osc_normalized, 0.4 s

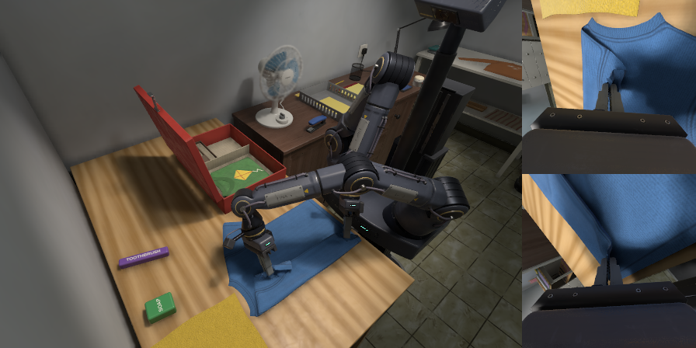R 290 54 26, 41 46 -79, -56 -56 -61, 3. L 587 4 32, 0 53 -85, 0 -85 -53, 3. Base. Camera 887 339 802, -46 -59 -66, -80 60 2

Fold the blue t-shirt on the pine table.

[-0.026, -0.139, 0.097, -0.076, 0.032, 0.059, 0.66, -0.044, 0.039, 0.144, -0.082, 0.023, -0.041, 0.72, 0.000, 0.000, 0.000]
